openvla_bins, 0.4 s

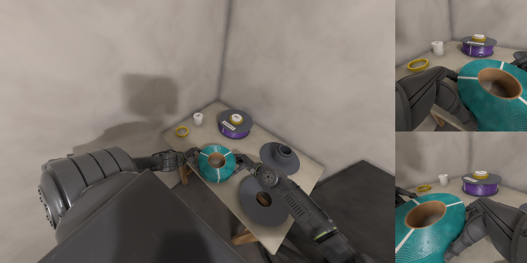R 171 159 694, -67 39 63, 15 -76 63, 63, tips 11 -12 103, 11 91 103, 5 37 63, -8 34 56, -18 33 50. L 13 142 710, 63 57 53, -9 73 -68, 81, tips 9 12 102, 18 -91 103, 5 -89 105, -8 -34 56, -18 -33 50. Base. Camera 669, 0 -65 -76

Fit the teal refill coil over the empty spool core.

128 128 128 128 128 128 155 129 128 128 128 127 128 128 128 128 128 128 128 128 128 128 128 128 128 128 128 128 239 131 127 129 129 129 129 128 128 128 128 128 128 128 128 128 128 128 128
